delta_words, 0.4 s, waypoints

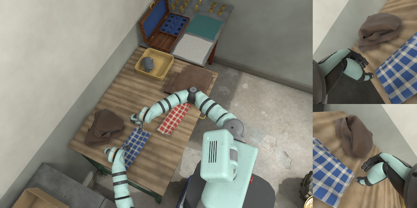R -184 1250 588, 6 100 -4, -84 7 54, 27, tips 13 20 104, 18 59 105, 4 59 105. L -315 1250 389, 5 100 -4, 83 -6 -55, 26, tips 13 -20 105, 18 -59 105, 3 -59 105. Base. Camera 2148, -4 86 50, 100 5 0

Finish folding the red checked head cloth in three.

R right 12 up 13 near 1 tipaway 2 tipleft 3 open 1t500499500i500500500m500500500 L right 8 up 12 near 10 tipaway 2 tipleft 3 close 1t500500500i500500500m500500500 B500500500
